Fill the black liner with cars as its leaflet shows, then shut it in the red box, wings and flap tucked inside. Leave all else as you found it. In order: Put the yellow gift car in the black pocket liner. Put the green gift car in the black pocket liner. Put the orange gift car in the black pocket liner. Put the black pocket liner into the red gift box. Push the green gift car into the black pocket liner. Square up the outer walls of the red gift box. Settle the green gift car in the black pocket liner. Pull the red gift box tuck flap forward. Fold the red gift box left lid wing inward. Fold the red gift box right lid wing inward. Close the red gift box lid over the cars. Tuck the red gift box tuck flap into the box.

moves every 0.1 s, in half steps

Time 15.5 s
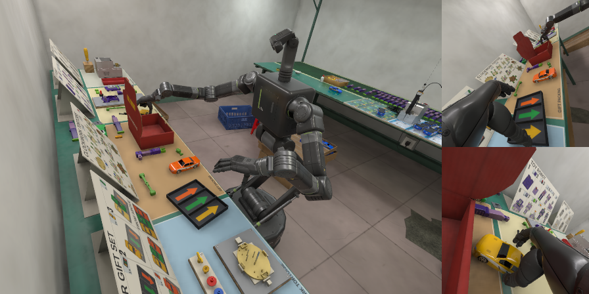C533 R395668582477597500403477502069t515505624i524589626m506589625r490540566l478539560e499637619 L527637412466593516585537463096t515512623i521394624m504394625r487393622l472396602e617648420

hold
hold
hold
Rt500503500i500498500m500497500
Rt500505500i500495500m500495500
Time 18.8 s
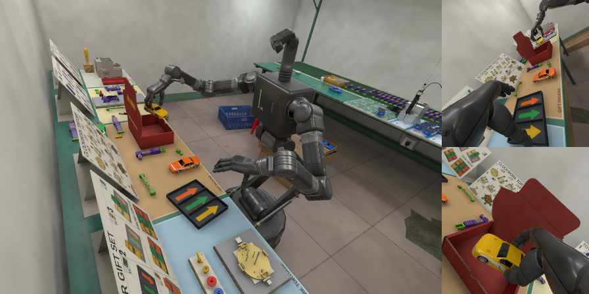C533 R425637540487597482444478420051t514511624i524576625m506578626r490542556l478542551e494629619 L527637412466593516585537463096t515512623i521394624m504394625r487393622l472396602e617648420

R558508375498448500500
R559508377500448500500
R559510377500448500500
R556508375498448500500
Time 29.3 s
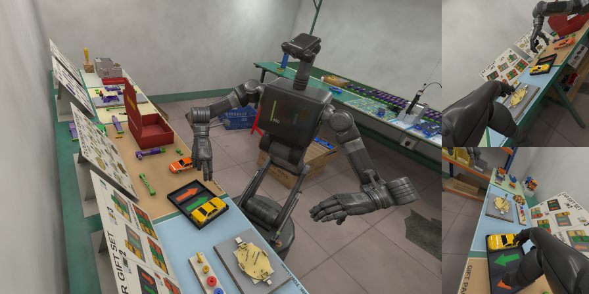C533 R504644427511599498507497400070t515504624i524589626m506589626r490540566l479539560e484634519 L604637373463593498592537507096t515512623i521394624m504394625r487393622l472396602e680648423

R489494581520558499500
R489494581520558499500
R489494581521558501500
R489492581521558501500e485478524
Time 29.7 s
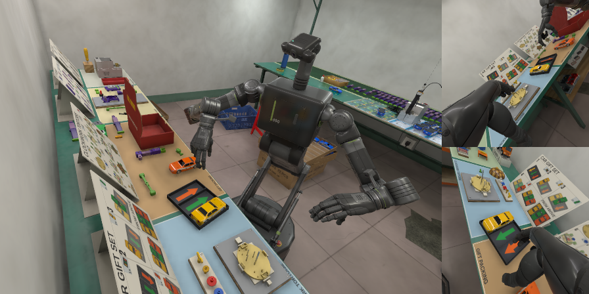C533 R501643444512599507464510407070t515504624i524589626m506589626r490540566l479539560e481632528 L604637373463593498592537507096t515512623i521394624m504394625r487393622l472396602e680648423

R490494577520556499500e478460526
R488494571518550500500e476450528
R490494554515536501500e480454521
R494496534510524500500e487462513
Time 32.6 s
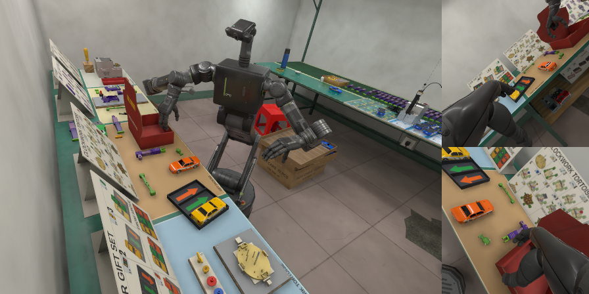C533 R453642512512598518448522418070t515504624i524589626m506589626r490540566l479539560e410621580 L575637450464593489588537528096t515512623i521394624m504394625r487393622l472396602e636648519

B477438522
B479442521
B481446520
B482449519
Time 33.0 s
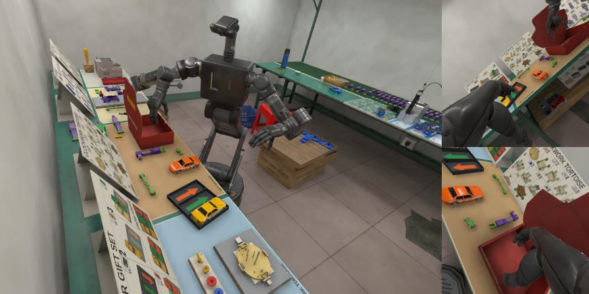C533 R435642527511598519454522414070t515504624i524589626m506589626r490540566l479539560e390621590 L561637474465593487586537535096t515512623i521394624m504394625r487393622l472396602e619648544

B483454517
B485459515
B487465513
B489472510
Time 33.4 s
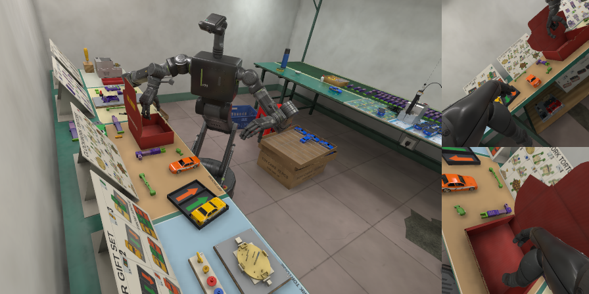C533 R423642535510598520458522412070t515504624i524589626m506589626r490540566l479539560e376621596 L552637489466593485584537539096t515512623i521394624m504394625r487393622l472396602e607648561

B491477508
B494483506
B496490504
hold
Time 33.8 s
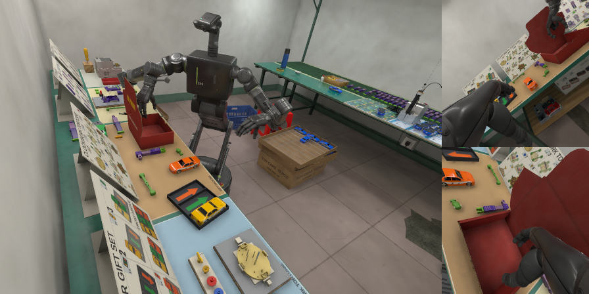C533 R418642538510598520460522411070t515504624i524589626m506589626r490540566l479539560e369621598 L548637495466593484584537540096t515512623i521394624m504394625r487393622l472396602e601648568

hold
hold
hold
hold
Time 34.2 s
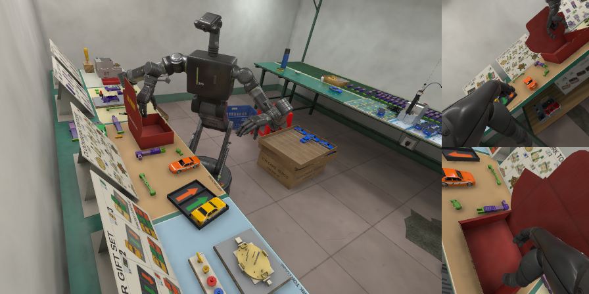C533 R419642538509597520460522411070t515504624i524589626m506589626r490540566l479539560e369621598 L549637494466593485583537540096t515512623i521394624m504394625r487393622l472396602e601648568

R499496506500502500500
R508484523500510500500e494478499
R516466541500520500500e485454499
R508436558500526500500e479422505
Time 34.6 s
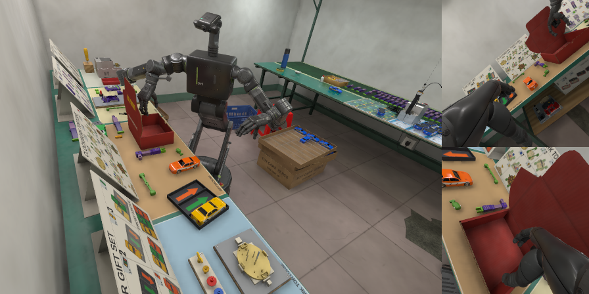C533 R420639542511598519453522414070t515504624i524589626m506589626r490540566l479539560e368616598 L548637494466593485584537540096t515512623i521394624m504394625r487393622l472396602e601648568

R495412565500528500500e473398517
R473392560500526500500e474384535
R458384549502522500500e479388548
R452384540502518500500e484406553
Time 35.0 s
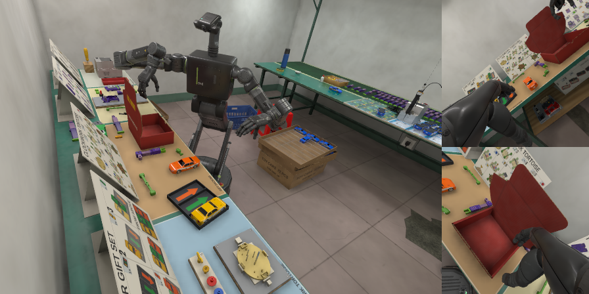C533 R416618554514598516438521425070t515504624i524589626m506589626r490540566l479539560e363594605 L548637494466593485584537540096t515512623i521394624m504394625r487393622l472396602e601648568

R451392537502516500500e492414560 Le500500498
R435406530502514500500e493430572
R413422523502514500500e491456580
R394448511500512500500e493484572
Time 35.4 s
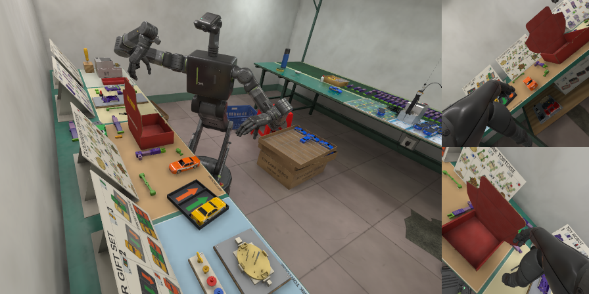C533 R402598560516597516430522432070t515504624i524589626m506589626r490540566l479539560e361579620 L548637494466593485584537540096t515512623i521394624m504394625r487393622l472396602e601648568

R384472497500512500500e492506553
R387506474500514500500
R401540450500518502500
R410564433500520502500
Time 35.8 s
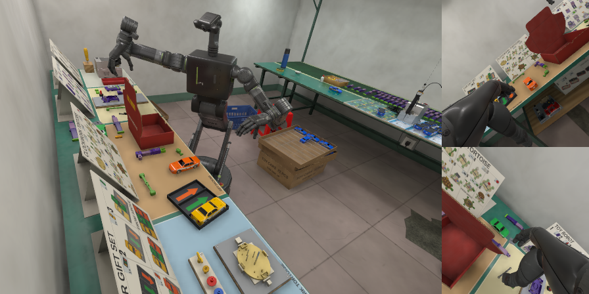C533 R381597557519597514424523439070t515504624i524589626m506589626r490540566l479539560e360582627 L548637495466593484584537540096t515512623i521394624m504394625r487393622l472396602e601648568

R414572424500520502500
R420576425499518502500
R424580426499518502500
R439590428499514502500e503514460
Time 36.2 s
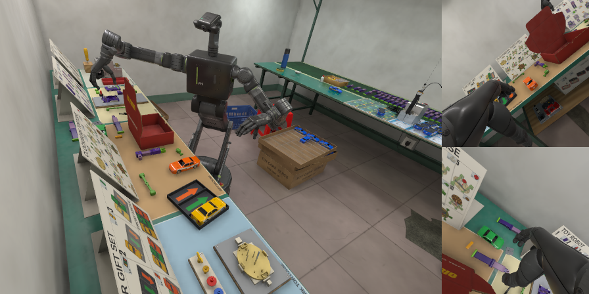C533 R361614539521597512416524452070t515504624i524589626m506589626r490540566l479539560e360586620 L548637494466593484584537540096t515512623i521394624m504394625r487393622l472396602e601648568

R462604429499508502500e506514455
R480612433
R486618433
R491600445
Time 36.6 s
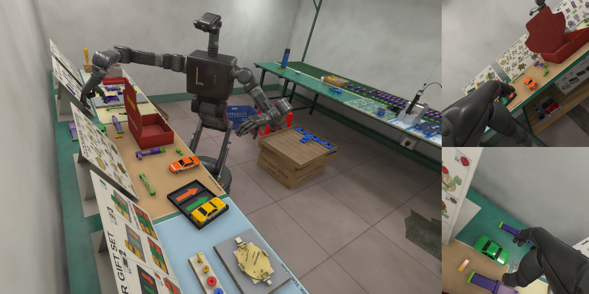C533 R354637525521597512414523455070t515504624i524589626m506589626r490540566l479539560e361590610 L548637494466593484584537540096t515512623i521394624m504394625r487393622l472396602e601648568

R496576458
R500542475
R503518489
hold
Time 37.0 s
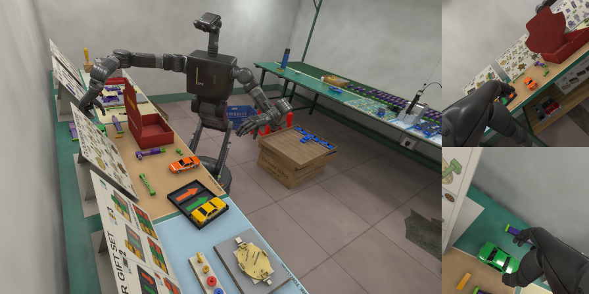C533 R353648519520597511414523455070t515504624i524589626m506589626r490540566l479539560e363594605 L548637494466593485584537540096t515512623i521394624m504394625r487393622l472396602e601648568

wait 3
R500498502
hold
R502498501
hold
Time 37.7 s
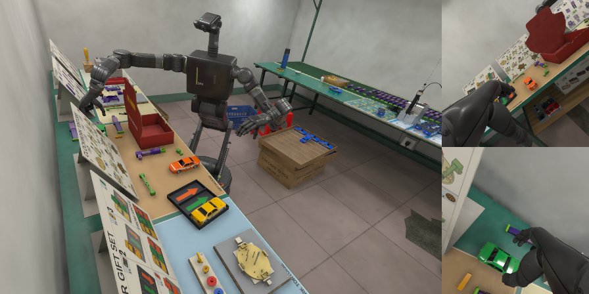C533 R353648519520597511414523455070t515504624i524589626m506589626r490540566l479539560e363594605 L548637494466593485584537540096t515512623i521394624m504394625r487393622l472396602e601648568

hold
hold
R503512503
R503530503
R503552503
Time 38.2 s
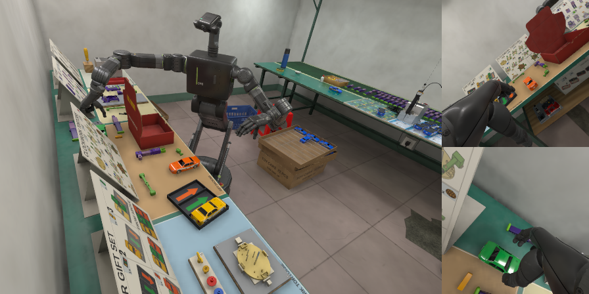C533 R353652519520597511414523455070t515504624i524589626m506589626r490540566l479539560e363595605 L548637494466593485584537540096t515512623i521394624m504394625r487393622l472396602e601648568

R502566501e501516498
R502564501
R502554501498502500500
R500536502
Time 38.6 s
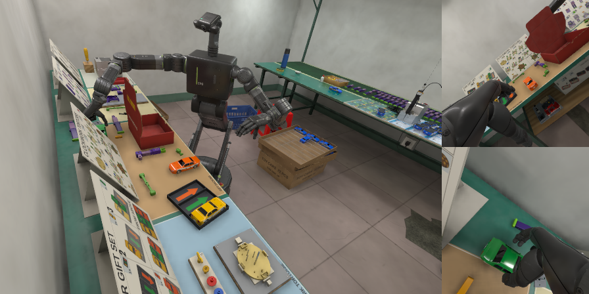C533 R354665519520597511414523455070t515504624i524589626m506589626r490540566l479539560e363599604 L548637494466593485584537540096t515512623i521394624m504394625r487393622l472396602e601648568

R500520502
hold
R500500502
hold
hold
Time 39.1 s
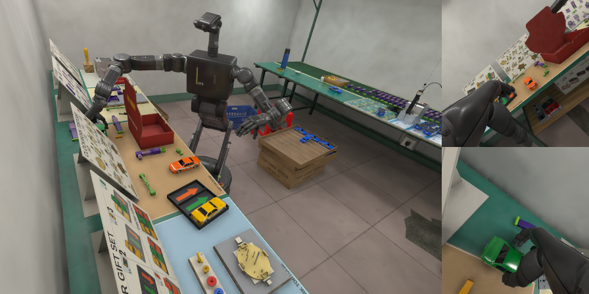C533 R354668519520597510413522455070t515504624i524589626m506589626r490540566l479539560e363600604 L548637494466593485584537540096t515512623i521394624m504394625r487393622l472396602e601648568

R500498502t500503500i500498500m500497500
Rt500505500i500496500m500495500
Rt500505500m500495500
Rt500505500i500496500m500495500
Rt500504500i500496500m500495500
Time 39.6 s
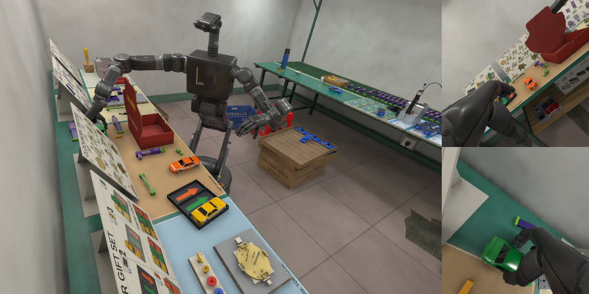C533 R354668519520597510413522455060t515509624i524585626m506583626r490540566l479539560e363600604 L548637494466593485584537540096t515512623i521394624m504394625r487393622l472396602e601648568

Rt500499500i500496500m500495500
Ri500495500m500495500
Ri500495500m500494500
Ri500495500m500494500
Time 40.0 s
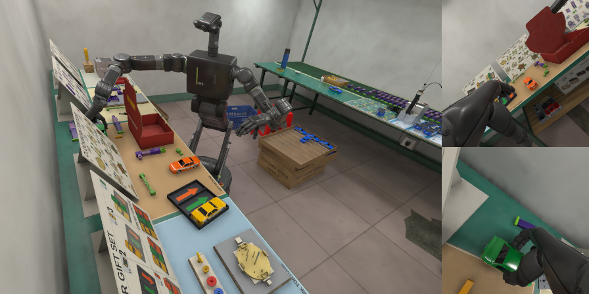C533 R354668519520597510413522455055t515508624i524579626m506578626r490540566l479539560e363600604 L548637494466593485584537540096t515512623i521394624m504394625r487393622l472396602e601648568

Ri500495500m500500499
Ri500494500
R502496501t500501500i500499500m500499500
R502490501t500510500i499496499m500494499r500500499l500500499
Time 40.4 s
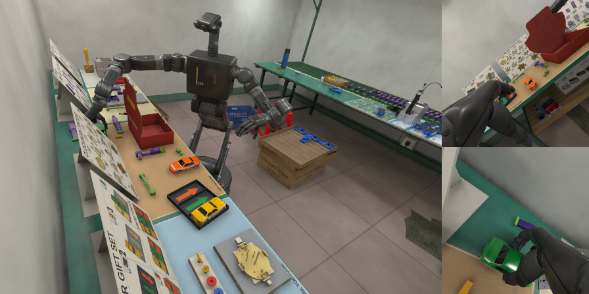C533 R353668519520597510413522455054t515507624i524575626m506577625r490540566l479539560e363600604 L548637494466593485584537540096t515512623i521394624m504394625r487393622l472396602e601648568

R500482502t501519498i499492498m500490498r500500497l500500497
R500474502t501523497i499489498m500489497l501500497
R500468502r500500497
R500456502t501516498i499491499m500489498r500500497l501501497
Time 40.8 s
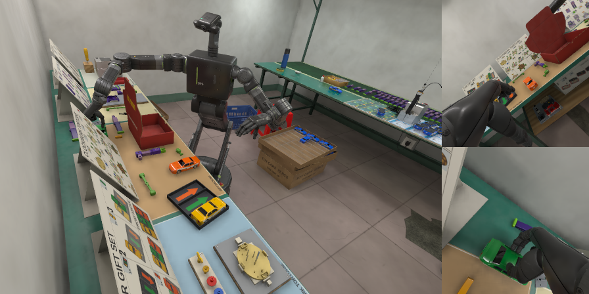C533 R354664519520597510413522455023t516528622i523566624m506566623r490540563l479539557e363599604 L548637494466593485584537540096t515512623i521394624m504394625r487393622l472396602e601648568

R500438502t500509498i499492499m500491499
R502426508t499493503i501504502m500504503r500500504l500500504
R502450510t499495503i501501502m500501503l500499505
R501480506t499497502i501500501m500499502
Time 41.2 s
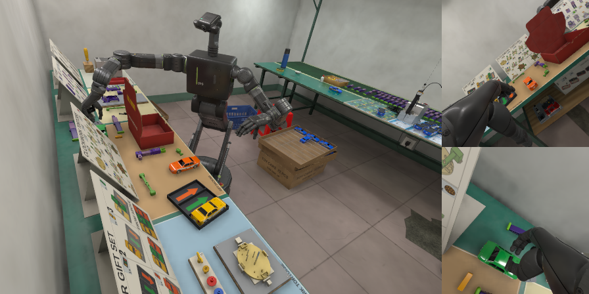C533 R354651520520598510413522455021t515528624i523564625m506564625r490540565l479539559e362595606 L548637494466593485584537540096t515512623i521394624m504394625r487393622l472396602e601648568

Rt500504500i500495500l500500501
Rt500506500i500495500m500495500r500500501
Ri500496500m500495500
Rt500504500i500495500m500495500
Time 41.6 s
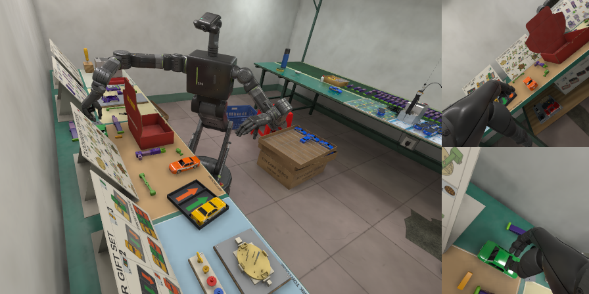C533 R354651520520597510413522455010t515533624i524558625m506558625r490540566l479539560e362595606 L548637494466593485584537540096t515512623i521394624m504394625r487393622l472396602e601648568

Rt500504500i500495500m500495500
Rt500504500i500495500m500495500
Rt500504500i500495500m500496500
R500500502t500495500i500508500m500509500
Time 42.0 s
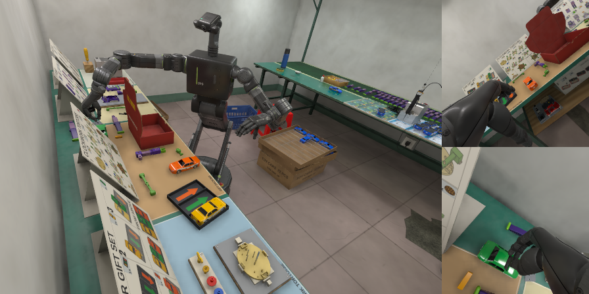C533 R354651520520597510413522455000t515538624i524553626m506552625r490540566l479539560e362595606 L548637494466593485584537540096t515512623i521394624m504394625r487393622l472396602e601648568

R500504502t500489500i500514500m500515500
R500508502t500483500i500519500m500519500
R500510500500498500500t500482500i500518500m500517500
R500510500t500482500i500518500m500518500
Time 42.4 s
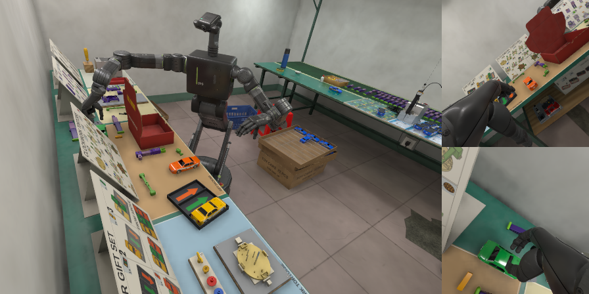C533 R354653520520597510414522455029t515525624i524569626m506569625r490540566l479539560e362596606 L548637494466593485584537540096t515512623i521394624m504394625r487393622l472396602e601648568

R500510500t500483500i500517500m500517500
R500510502
R502510501500498500500
R502510501
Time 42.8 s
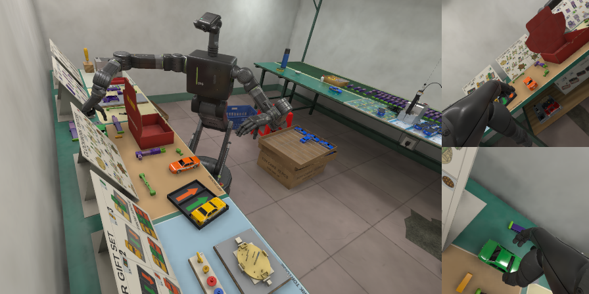C533 R354656519520597511414523454068t515505624i524588626m506588625r490540566l479539560e363597605 L548637494466593485584537540096t515512623i521394624m504394625r487393622l472396602e601648568

R500510500
R500510500
R500510500
R500510500500498500500
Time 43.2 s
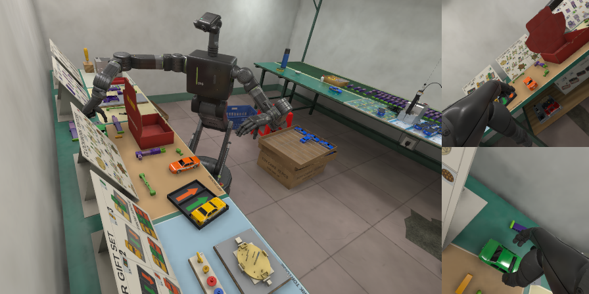C533 R354659519520597511414523454069t515505624i524588626m506588625r490540566l479539560e363598605 L548637494466593485584537540096t515512623i521394624m504394625r487393622l472396602e601648568

R500510500
R502510501
R502510501
R500514502500498500500
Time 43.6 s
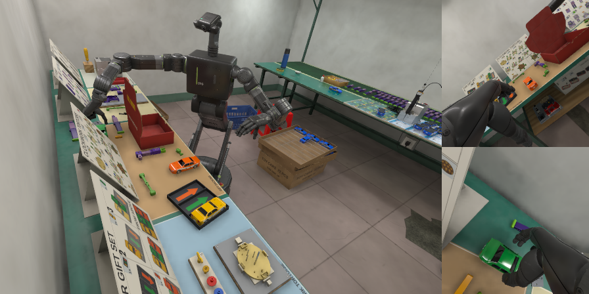C533 R354661519520597511415523453069t515505624i524588626m506588625r490540566l479539560e363599605 L548637494466593485584537540096t515512623i521394624m504394625r487393622l472396602e601648568

R500522500
R500528500
R500528502
R500522502
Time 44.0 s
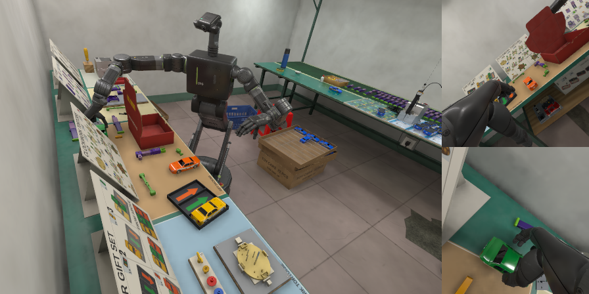C533 R354667519520597511415523452069t515505624i524588626m506589625r490540566l479539560e363601604 L548637494466593485584537540096t515512623i521394624m504394625r487393622l472396602e601648568

hold
hold
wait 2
Rt500503500m500498500
R501496504t500506500i500497500m500495500
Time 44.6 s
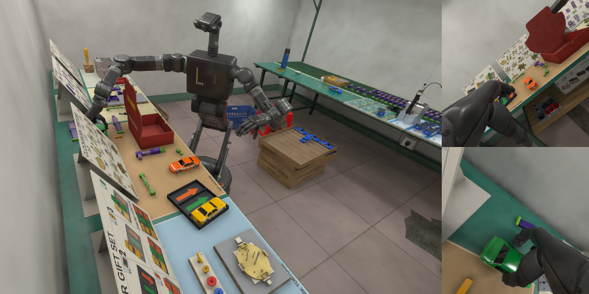C533 R354669519520597511415523452068t515505624i524588626m506588625r490540566l479539560e363602604 L548637494466593485584537540096t515512623i521394624m504394625r487393622l472396602e601648568

R503496503498502500500m500495500
Rt499500500i500497500m500495500
Rt500499500i500496500m500495500
Rm500495500
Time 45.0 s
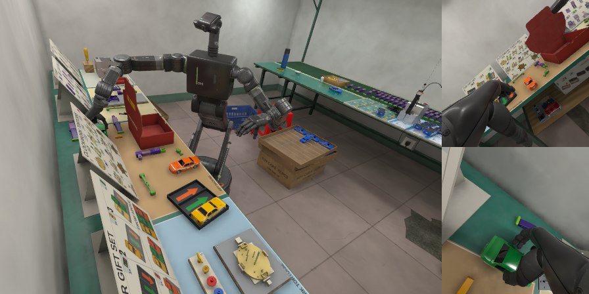C533 R354668519520597510415522453061t515507624i524585626m506582625r490540566l479539560e363602604 L548637494466593485584537540096t515512623i521394624m504394625r487393622l472396602e601648568

Rt500499500i500496500m500495500
Ri500496500m500495500
R500498502i500496500m500495500
Ri500495500m500495500
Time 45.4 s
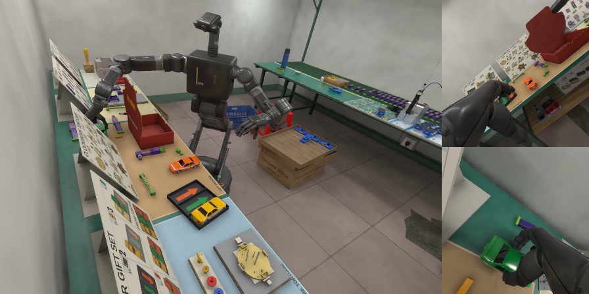C533 R354669519520597510415522453056t515507624i524579626m506576626r490540566l479539560e363602604 L548637494466593485584537540096t515512623i521394624m504394625r487393622l472396602e601648568

Ri500495500m500500499
Ri500494500
Ri500494500m500501500
Rt500505500i500497499m500497500
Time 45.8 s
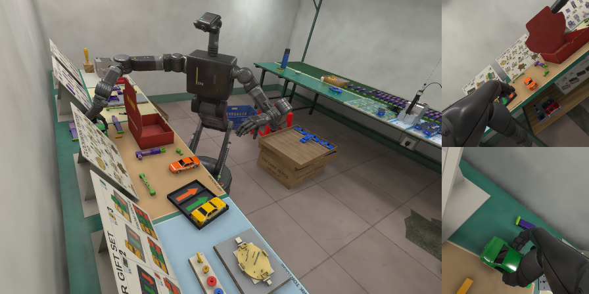C533 R354669519520597510415522453055t515506624i524574626m506576625r490540566l479539560e363602604 L548637494466593485584537540096t515512623i521394624m504394625r487393622l472396602e601648568

Rt501514500i499494499m500493499r500501498l500500498
Rt501523498i499491497m500490497r500500497l501500497
Rt501524497i499489497m500491497r500500497
Rt502524497i499488497m499489497r500500497l501501497
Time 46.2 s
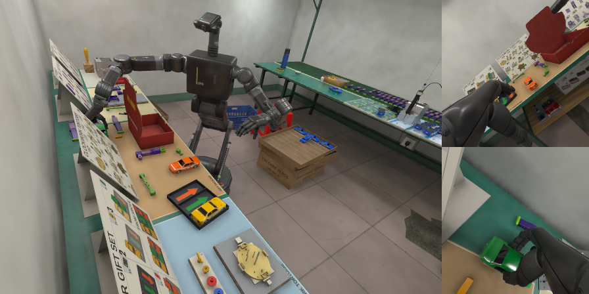C533 R354669519520597510415522453050t515508624i524574625m507574625r490540564l479539557e363602604 L548637494466593485584537540096t515512623i521394624m504394625r487393622l472396602e601648568

R500492500i499488498r500500497
R500484500r500500497l500500498
R500476502r500500497l500500498
R500468502
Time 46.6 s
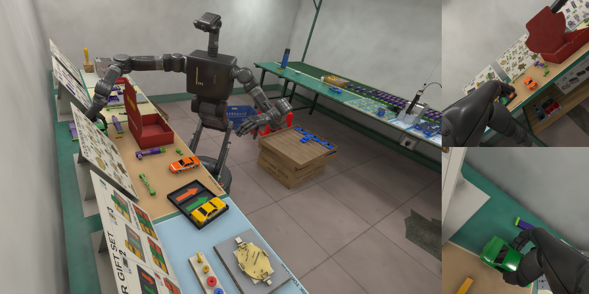C533 R354666519520597510415522453050t515509624i524574625m506574625r490540560l479540554e363601605 L548637494466593485584537540096t515512623i521394624m504394625r487393622l472396602e601648568

R500452502t501523497r500501497l500501498e499478502
R500436502
R502422508
R504418516m500489497r499501499l500501499
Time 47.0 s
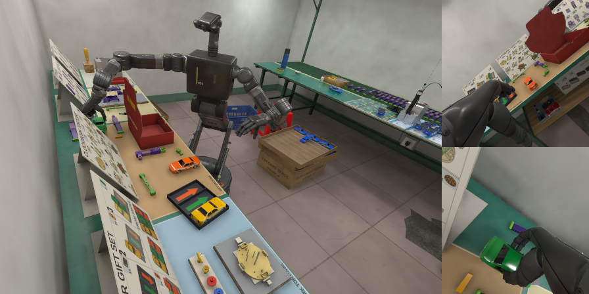C533 R354654519520598510415522453050t515509624i524574625m506574625r490541557l479540552e362596606 L548637494466593485584537540096t515512623i521394624m504394625r487393622l472396602e601648568

R505412536
R507406556502498500500
R508402574r500501499l500501499
R510400584500498500500
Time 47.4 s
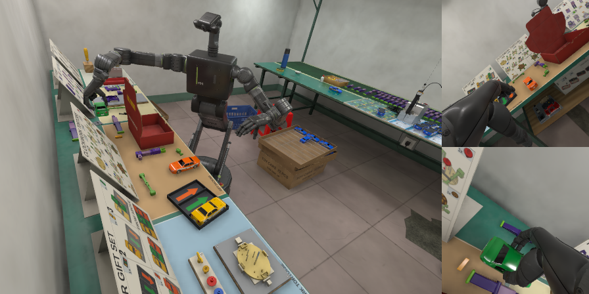C533 R355638528519598511415522452050t515509624i524574625m506574625r490542557l478541552e360592616 L548637494466593485584537540096t515512623i521394624m504394625r487393622l472396602e601648568

R512400590
R512400592502498500500
R516402591
R521404587502498500500
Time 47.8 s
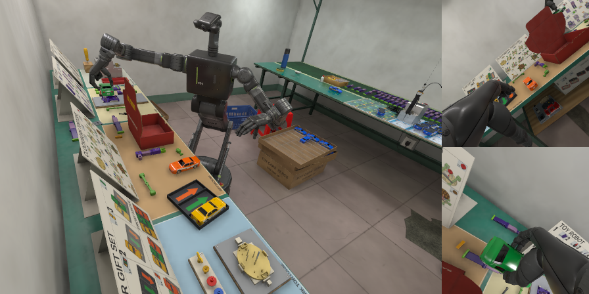C533 R357614549519598510415522451050t515509624i524574625m506574625r490542556l478542551e358589630 L548637494466593485584537540096t515512623i521394624m504394625r487393622l472396602e601648568

R541416583502496500500
R562430576
R579454555501496498500e504482517
R589474534e506468509
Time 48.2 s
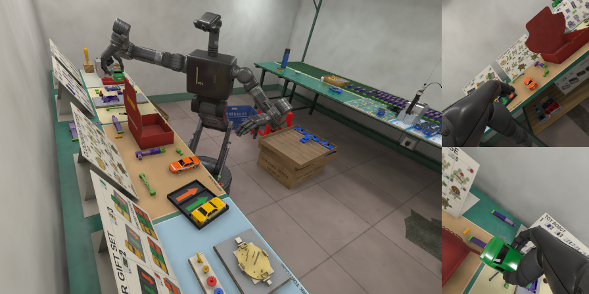C533 R369600565519598511416521449050t515509624i524574625m506574625r490542556l478542551e359587636 L548637495466593484584537540096t515512623i521394624m504394625r487393622l472396602e601647568

R600490513502496500500e506460490
R614504495e506458466
R622514479501496498500e509452444
R624524468501496498500e515448426
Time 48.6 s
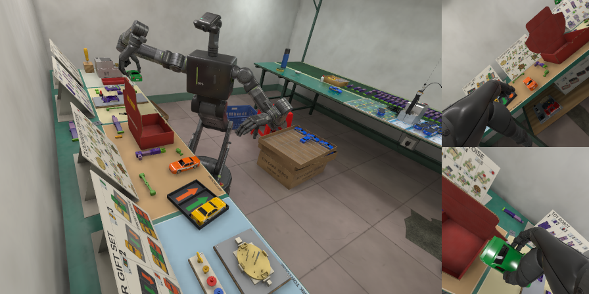C533 R392601565518598511418521447050t515509624i524574625m506574625r490542556l478542551e360579631 L548637495466593484584537540096t515512623i521394624m504394625r487393622l472396602e601648568

R617534455501494498500
R604546444501494498500
R588558431501492498500
R575570420501492498500
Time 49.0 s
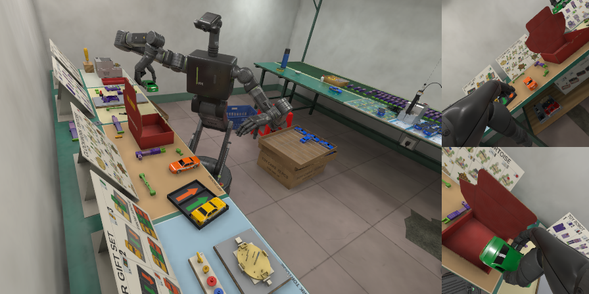C533 R414610554518598513420522444050t515509624i524574625m506574625r490542556l478542551e365570611 L548637494466593484584537540096t515512623i521394624m504394625r487393622l472396602e601648568

R569576413500492498500e540494400
R567578412500490498500
R566574416500490500500
R563572421498490499500
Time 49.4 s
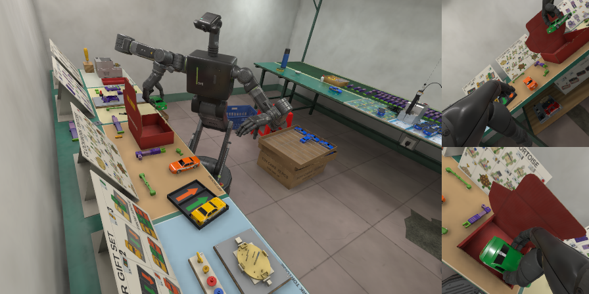C533 R428626535517597516424523439050t515509624i524574625m506574625r490542556l478542551e375571590 L548637494466593485584537540096t515512623i521394624m504394625r487393622l472396602e601648568

R550560434498492499500
R534542455
R521522474498498499500
R508508490
